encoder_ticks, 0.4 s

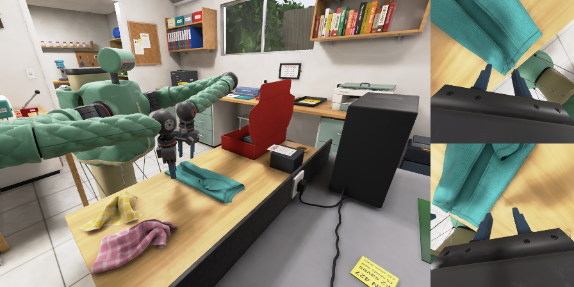R joints 112 65 -107 131 -82 82 -149, 582 -280 62, 3 6 -100, 54 -84 -3, 44. L joints 105 20 -98 119 102 -75 19, 549 -123 57, -4 -10 -99, -98 -20 6, 44. Torso joints 447. Base. Camera 1003 -838 468, -36 85 -39, 92 38 -2
3322,2793,827,3535,1116,2987,355,44,3242,2276,928,3404,3208,1198,2260,44,447,0,0,2048

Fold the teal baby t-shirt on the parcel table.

3306,2796,844,3591,1109,2973,237,44,3223,2280,940,3404,3193,1183,2080,44,446,0,0,2048
